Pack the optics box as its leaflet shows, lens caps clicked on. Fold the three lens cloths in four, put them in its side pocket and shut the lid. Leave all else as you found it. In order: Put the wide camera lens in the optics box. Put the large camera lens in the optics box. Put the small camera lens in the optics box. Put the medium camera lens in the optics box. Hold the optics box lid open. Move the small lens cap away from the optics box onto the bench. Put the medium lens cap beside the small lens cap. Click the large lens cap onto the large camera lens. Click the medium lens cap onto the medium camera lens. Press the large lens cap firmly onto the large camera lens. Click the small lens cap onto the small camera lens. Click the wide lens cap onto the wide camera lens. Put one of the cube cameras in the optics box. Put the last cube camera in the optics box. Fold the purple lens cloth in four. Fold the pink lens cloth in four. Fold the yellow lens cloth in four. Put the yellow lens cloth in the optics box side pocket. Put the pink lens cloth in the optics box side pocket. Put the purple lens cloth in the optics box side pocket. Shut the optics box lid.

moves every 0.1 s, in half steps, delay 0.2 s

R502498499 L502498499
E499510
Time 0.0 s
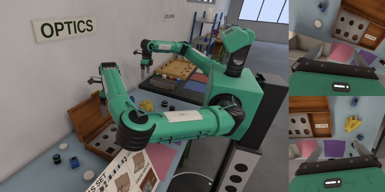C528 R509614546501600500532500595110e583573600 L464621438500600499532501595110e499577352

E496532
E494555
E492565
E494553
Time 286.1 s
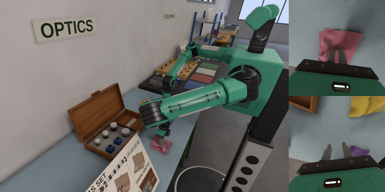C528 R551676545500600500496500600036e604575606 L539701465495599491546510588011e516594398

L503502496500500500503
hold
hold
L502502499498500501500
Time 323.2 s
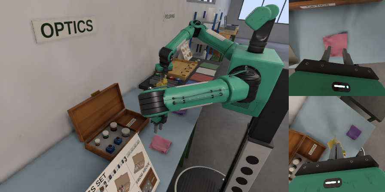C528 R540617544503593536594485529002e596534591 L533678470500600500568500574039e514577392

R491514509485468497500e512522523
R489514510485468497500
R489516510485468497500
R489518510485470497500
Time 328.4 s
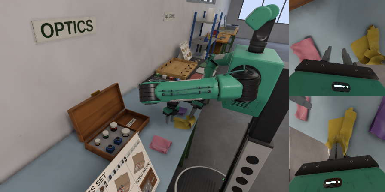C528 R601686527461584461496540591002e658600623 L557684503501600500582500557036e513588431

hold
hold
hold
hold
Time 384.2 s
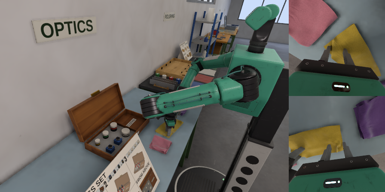C528 R577691533499600500562501578038e622606609 L554701493501600496488505599043e516602423

L502502487
L502502490500500500500
L503500494
L503490496
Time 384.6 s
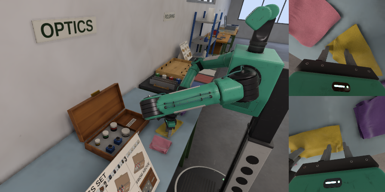C528 R577691533499600500562501578038e622606609 L554701491500600497488503599052e516602421

L503476496
L501452497
L502438499e486460496
L502456499
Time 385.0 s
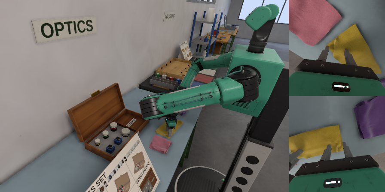C528 R577691533500600500562501578038e622606609 L554698490500600496488504599052e516600420

hold
hold
hold
hold
R503524496 L494488489500508500500
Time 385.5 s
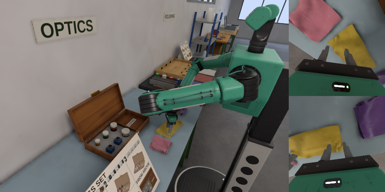C528 R577691533500600500562501578038e622606609 L554690490500600496488504599052e514595419

R503546494 L486478478502518499496
R503546494 L481478472502520499500
R503534496 L475480466501518502500
R502524499 L471482463501518502500
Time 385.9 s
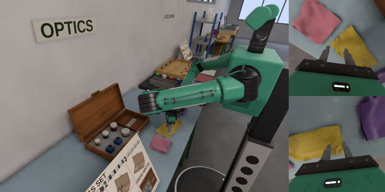C528 R578697533500600500562501578038e622609608 L552688487501600497497503600048e513592416

R502514499 L471482461502520499495
R502506499 L469484458502520499500
R502504499500500500493 L467486454500520500497
R501504497 L465486455500518500500
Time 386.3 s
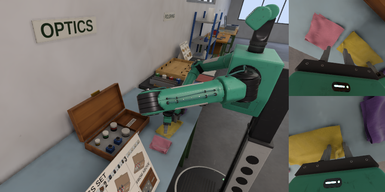C528 R578701532500600500562501578039e622612606 L545684479500600498512502599043e512586406

R500504496498500501494 L466486457502518499497e505466454
R499504494 L467486459500518500500e506470456
R501504493500500500494 L471486461500520500500e509478457
R501504493 L473490462500520500500e509478457
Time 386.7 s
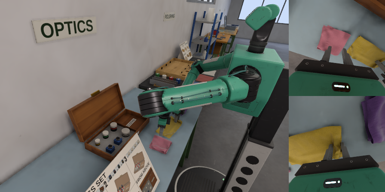C528 R577701532499600499562501579027e622612606 L537681469500600499526501597037e514579395

R501504493500502500494 L473490467501518502496
R501504493 L479492473501518502500
R501504493498500501495 L483492477502518499500
R501504493 L491494487
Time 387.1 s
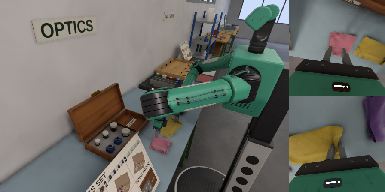C528 R577701530500600500563500578015e621613605 L531679461500600500540500592033e516575385

R501504493500500500496 L498498496500502500500
R502504495
R502504495
R502504495
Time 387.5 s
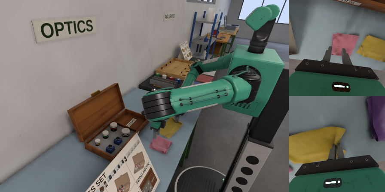C528 R576701529499600499562501578005e620613605 L529678459500600500546500589033e517573381

hold
hold
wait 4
R501494497
R503484496
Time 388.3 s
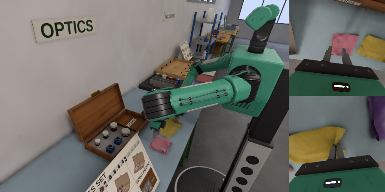C528 R576701528499600499562501578005e620614604 L529678459500600500546500589033e517573381

R500472496502500499495
R500462496
R498448492500498500500e484472504
R495440491500496500500
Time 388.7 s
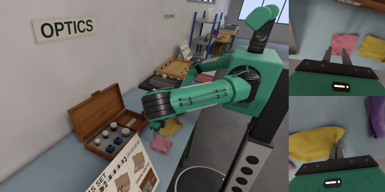C528 R576697528500600500562500578002e619612604 L529678459500600500546500589033e517573381

R491432487500494500500 L503498501
R492434484
R494458489500498500500
hold
